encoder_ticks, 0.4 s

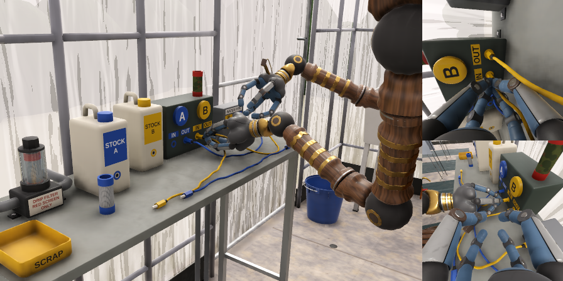R joints 68 51 -73 106 97 -73 86, 683 -197 144, 22 82 -53, 59 -54 -60, 43, tips 0 -32 179, 31 0 179, 0 31 178, -32 0 179. L joints 85 -21 -110 107 -51 -46 71, 748 -44 59, 95 8 -31, -17 -70 -69, 0, tips 0 9 178, 8 0 181, -1 -8 180, -10 0 176. Torso joints 304. Base. Camera -87 1067 462, 57 -77 -29, -80 -60 2
2824,2630,1212,3252,3155,1219,3031,43,0,-32,179,31,0,179,0,31,178,-32,0,179,3019,1809,799,3270,1473,1524,2860,0,0,9,178,8,0,181,-1,-8,180,-10,0,176,304,0,0,2048

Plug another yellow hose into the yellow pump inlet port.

2826,2629,1212,3256,3154,1219,3033,43,0,-31,179,31,0,179,0,31,178,-31,0,179,3003,1818,808,3275,1467,1521,2873,0,0,-24,152,-44,0,132,0,41,132,32,0,140,304,0,0,2048
